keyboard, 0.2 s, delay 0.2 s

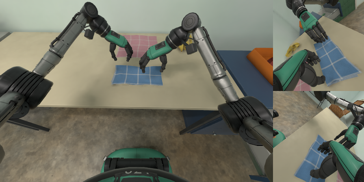R 80 352 354, 0 100 -1, -100 0 0, 72, tips 15 5 124, 21 91 125, 4 92 125, -12 92 121, -27 89 109. L -79 352 439, 0 100 -1, -100 0 0, 49, tips 15 -15 124, 21 -79 125, 4 -79 126, -13 -80 122, -28 -81 109. Base. Head 0 45. Camera 1216, 0 83 55, 100 0 0

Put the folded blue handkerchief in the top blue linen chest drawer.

R> a9 f6 w1 x19 thumb 0 2 0 ring 0 1 0 L> d11 f5
